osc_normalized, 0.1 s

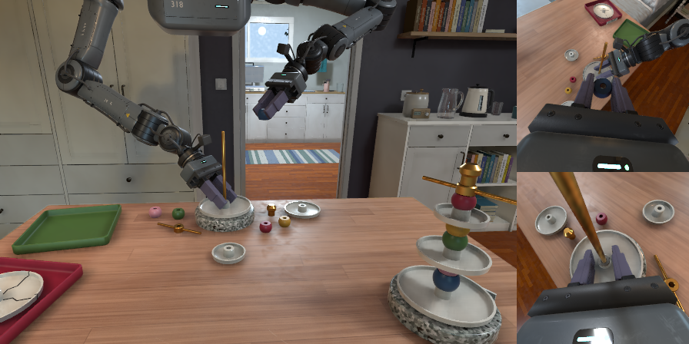R 435 24 883, 52 57 -64, 74 -67 0, 34. L 375 133 1093, 36 -68 -64, -88 -47 0, 33. Base. Camera 1161 -49 1186, -93 20 -30, 21 98 1

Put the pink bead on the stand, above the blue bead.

[-0.023, -0.021, 0.044, 0.000, 0.000, 0.000, 0.29, 0.023, -0.043, 0.006, 0.000, 0.000, 0.000, 0.74, 0.000, 0.000, 0.000]
